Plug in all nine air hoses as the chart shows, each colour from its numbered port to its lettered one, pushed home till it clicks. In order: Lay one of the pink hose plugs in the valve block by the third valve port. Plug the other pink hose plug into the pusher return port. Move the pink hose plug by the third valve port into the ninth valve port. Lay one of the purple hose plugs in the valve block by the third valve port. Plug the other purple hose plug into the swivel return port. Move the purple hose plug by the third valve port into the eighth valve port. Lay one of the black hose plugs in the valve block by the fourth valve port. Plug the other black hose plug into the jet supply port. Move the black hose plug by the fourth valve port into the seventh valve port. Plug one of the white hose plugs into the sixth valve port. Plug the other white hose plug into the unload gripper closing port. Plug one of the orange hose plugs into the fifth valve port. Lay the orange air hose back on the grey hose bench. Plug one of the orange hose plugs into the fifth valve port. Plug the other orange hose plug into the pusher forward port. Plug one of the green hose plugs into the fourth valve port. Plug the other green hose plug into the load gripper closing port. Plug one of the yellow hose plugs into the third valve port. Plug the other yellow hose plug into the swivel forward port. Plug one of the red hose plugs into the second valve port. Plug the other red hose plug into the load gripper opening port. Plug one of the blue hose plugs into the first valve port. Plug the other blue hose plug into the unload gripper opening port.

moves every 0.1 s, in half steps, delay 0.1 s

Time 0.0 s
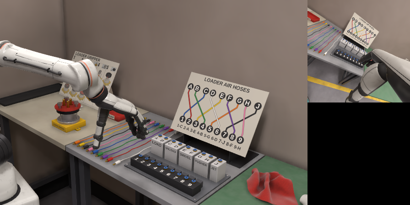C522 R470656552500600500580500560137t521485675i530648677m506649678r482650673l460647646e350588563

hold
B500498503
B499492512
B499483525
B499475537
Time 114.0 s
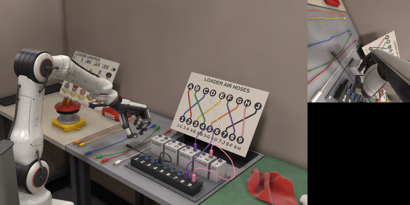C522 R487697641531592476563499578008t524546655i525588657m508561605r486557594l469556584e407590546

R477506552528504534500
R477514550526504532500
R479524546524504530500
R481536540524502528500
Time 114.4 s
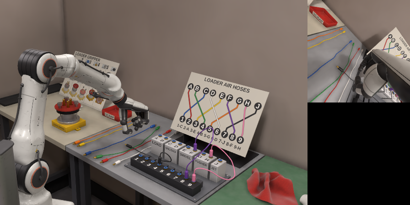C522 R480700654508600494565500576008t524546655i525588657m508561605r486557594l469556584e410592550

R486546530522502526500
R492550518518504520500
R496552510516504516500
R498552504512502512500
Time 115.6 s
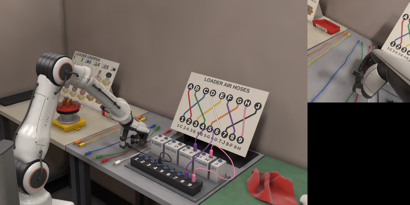C522 R476721662485598513567501574008t524546655i525588657m508561605r486557594l469556584e419597560

R502506500502490502500
R502508502504486504500
R502506504506484504500
R502506504504488504500
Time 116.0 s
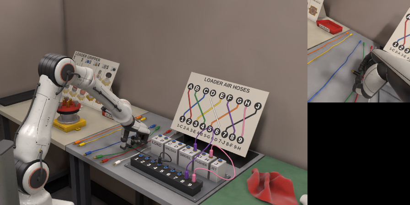C522 R476723663483598513561500579008t524546655i525588657m508561605r486557594l469556584e422598561

R502504502
R500504500
R498506498
R498508498
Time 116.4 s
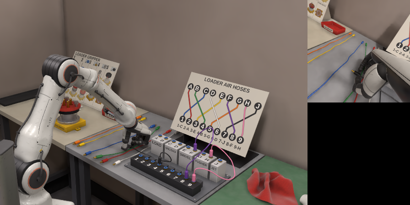C522 R476725664481597513558500582008t524546655i525588657m508561605r486557594l469556584e424599562

R500508498
R500498498
hold
hold
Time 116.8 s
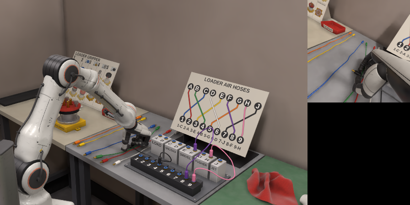C522 R476725664481597513558500582008t524546654i525588657m508561605r486557594l469556584e424599562

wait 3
Rt501502500i500498500
Rt500505500i500495500
hold
Ri500495500
Rt500502500i500495500
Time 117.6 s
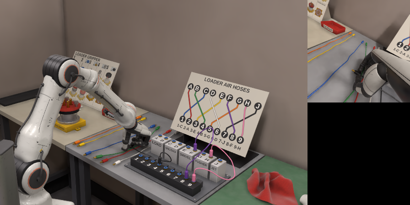C522 R476725664481597513558500582002t524550654i525584657m508561605r486557594l469556584e424599562

Rt500498500i500499500
R498498498t501506497i501492496m500500498r500500498l501500499
Rt502516491i503484490m501500496r500500496l501500496
Rt504524486i505477485m501500495r500500496
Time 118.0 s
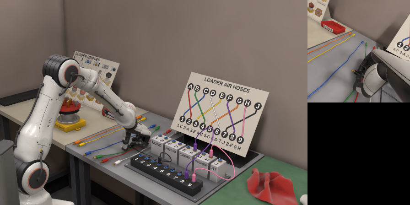C522 R476725664481597513558500582000t524551654i526581656m509561604r486557593l470556583e424599562

R500498498t503522488i504480487m500500495r500500496l501501496
R500496498t503522489i504479488m500500495r500500496l501501497
Rt502518492i503483491m500500496r500500496l501501497
R500494498t501513494i501486493m500500496r500501496l500501497
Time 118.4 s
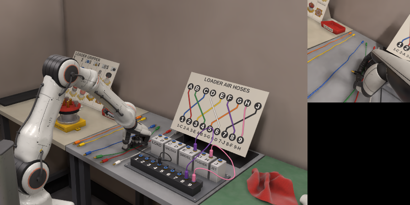C522 R476725664481597514558500582000t525553653i527580656m509561597r486557587l470557578e424599562

R502472494504502498500t500509496i500490495m500500496r500501496l500501497
R506446490508502494500t501509496m500500496r499501496l500501497
R514422484510502488500m500501496r499501496l500501497
R526408478510502482500t502511494i502489494
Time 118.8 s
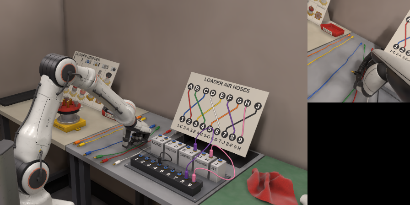C522 R477717662484597518559495581000t524553654i526580656m509561592r486558582l470558574e419595555

R544408469508502476500t503513493i503487493m500502498r500502498l500501498
R562412463506504470500t503516492i503484491
R575430459502506466500t503518490i504482489r500502499
R585444455496506462500t503521488i504480487r499502499
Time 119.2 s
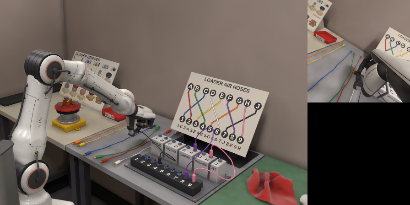C522 R489698656504597524558478578000t525553654i526580656m509563589r486560580l469560572e412591545

R591458451492508462500t504523487i505478486
R593466451488508462500
R579476455488508466500t503525486i504476485
R559484461488508474500
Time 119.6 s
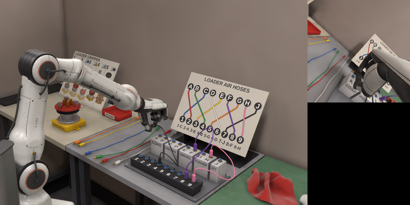C522 R510688646532593516555468577000t525553654i526580656m509564589r485561579l469560572e411590542

R552484463488506476500
R559482457482508474500t503523487i504478486
R569478447478510468500i504477486
R575478437474512466500t503521489i503479488m500501499
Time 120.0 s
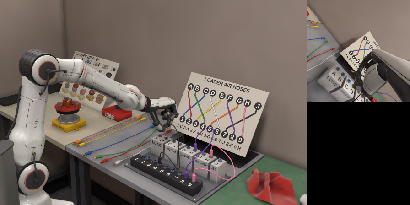C522 R525684636550587504553466578000t524553654i526580656m509564589r485561579l469560572e412590542

R577476433472512468500t504523487i505477486
R575476431472514470500t504525485i505476484
R575476429470514470500
R575478427468516474500m500500501
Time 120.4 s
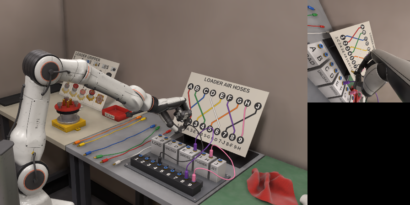C522 R543678620567572482553471580000t524553654i526579657m509565588r485561579l469560572e415591543

R575480427468518476500
R579484425468520478500
R583488427468520482500
R581506441470518486500
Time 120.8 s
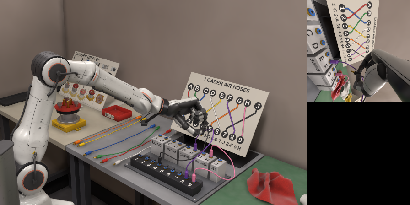C522 R560673602573553457560481578000t524553654i526580657m509564589r485561579l469560572e423594547

R572534463472512490500
R550556487474508496500
R528570504478504500500
R508564512486500502500
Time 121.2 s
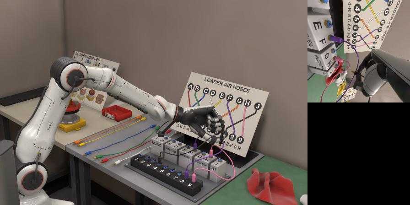C522 R574681595570541441566494575000t524553654i526580657m509564589r485561579l469560572e436602556

R500554508492498504500
R500534502
R498514500t503522488i504478487m500500499r500501499
Rt503518491i504482490m500500498r500501498l500500499
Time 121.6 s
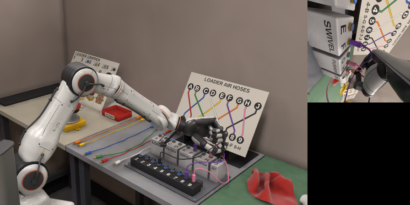C522 R575691596569539439566500575000t524553654i526580657m509564589r485561579l469560572e439605558

Rt502513494i502486493l500501499
Rt502512494i503487493r500501499
Rm500500501l501500501
Rr500500501l501499501
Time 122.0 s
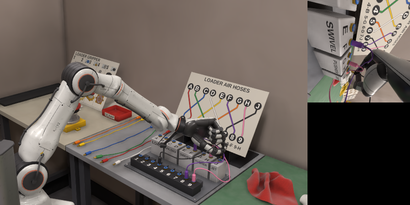C522 R575691596570539440566500576000t524553655i527579657m509564587r486562578l468561571e439605558

R498498498
Rt501513494
R498500498
R500504500
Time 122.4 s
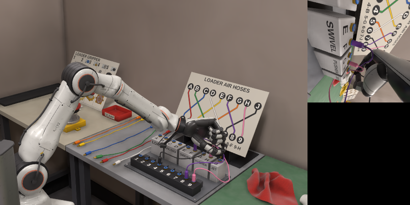C522 R575691596570539440566500576000t525553655i527579657m509565588r486562579l468560572e439605558

R500508500
R500510500
R498510500
R498508500
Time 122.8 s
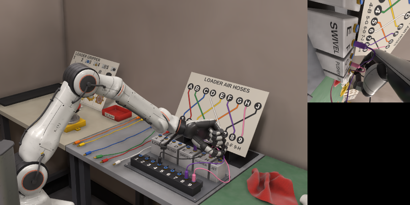C522 R575694596570539440566500575000t524553655i527579657m509565588r486562579l468560572e441606559

R496508500
R496508498t502515492i501485491
Rt503518491i502482490
Rt504521489i504480488
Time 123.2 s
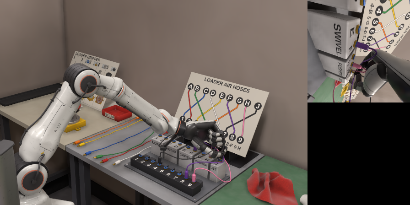C522 R575694596570539440566499576000t523553655i526579657m509565588r486562579l468560572e441606559

Rt505523487i505478486
Rt504525486i504476484
Rt505526485i505475483
hold
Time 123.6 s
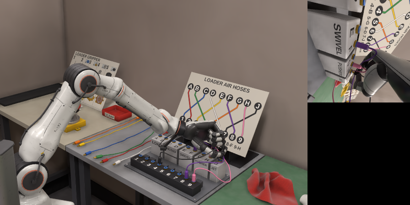C522 R575694596570539440566499576000t523553655i526579657m509565588r486562579l468560572e441606559

R498504500
R494506500502500496500
R492510498504500494500
R492514498504500496500
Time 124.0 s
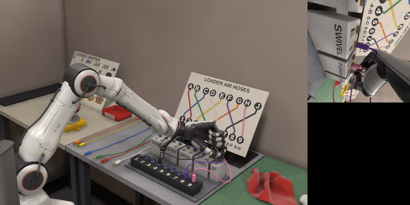C522 R575695596570539441566497575000t523553655i526579657m509565588r486562579l468560572e441606559

R494518500
R492522500
R492524498
R492528498
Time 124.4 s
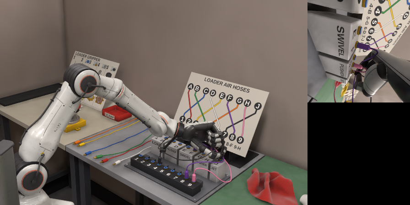C522 R574696596571539441566495575000t522553654i526579657m509565588r486562579l468560572e441606560

R494530498
R494534498
R494536496
R492540496
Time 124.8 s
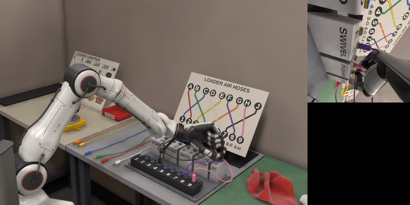C522 R574696596571539441565494575000t520554654i526580657m509564589r486562579l468560572e441606560

R492542496
hold
hold
hold
R494534496
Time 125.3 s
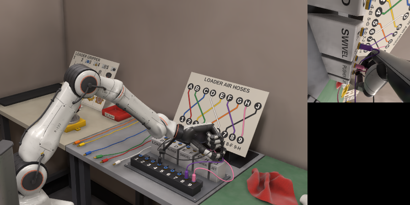C522 R574697596571540442565494576000t518554653i526580657m509564589r486562579l468560572e441607560

R494530496
R496526496
R496520496
R496516496
R496510496
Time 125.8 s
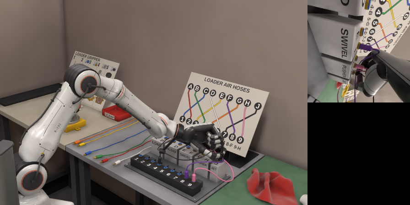C522 R574697596571540442565495576000t519554653i526580657m509564589r486562579l468560572e441606560

R498506496
R498502498
R498498498
R500494498
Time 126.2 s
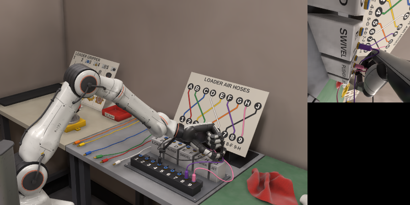C522 R574697596570540441566495575000t520554654i526580657m509564589r486562579l468560572e441606560

R500490498
Rt507524487i505476484
R498494496t506520490i504480488
R498498496t507522488i505478486
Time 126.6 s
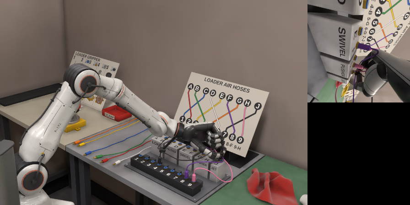C522 R574696596570539441566496575000t521554654i526579657m509564588r486562579l468560572e441606559

R498504496t506525486i504475484
R496508496t507526485i505474483
R496512496
R496518496
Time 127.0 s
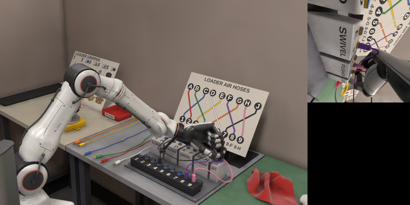C522 R574696596571539441566495575000t521554654i526579657m509564588r486562579l468560572e441606560

R494522496
R494526494
R494530494
R494534494
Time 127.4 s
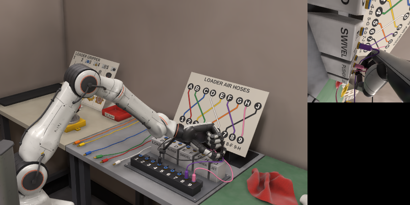C522 R574697596571539441565494575000t520554654i526580657m509564588r486562579l468560572e441606560

R494538494
R492542492
R492544492
R502500500500500500500
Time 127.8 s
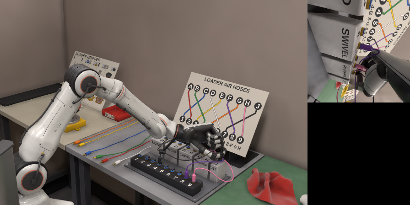C522 R574697596571539442565494576000t518555653i526580657m509564589r486562579l468560572e442607560

hold
hold
hold
hold
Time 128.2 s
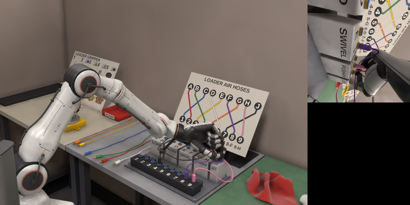C522 R574697596571540442565494576000t520554654i526579657m509564588r486562579l468560572e441606560

hold
R498498498500500500500
hold
hold
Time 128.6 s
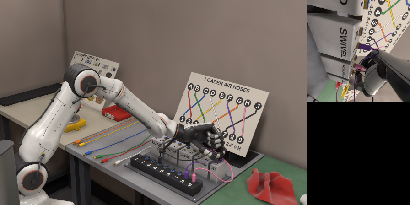C522 R574696596571540442565494576000t520554654i526579657m509564588r486562579l468560572e441606559

R500500500
Rt508525486i505475483m500500501l500500501
Rt506517491i503483489m500498505r500498503l501498503
R500502500t505502498i500498496m500497510r500498505l501499506
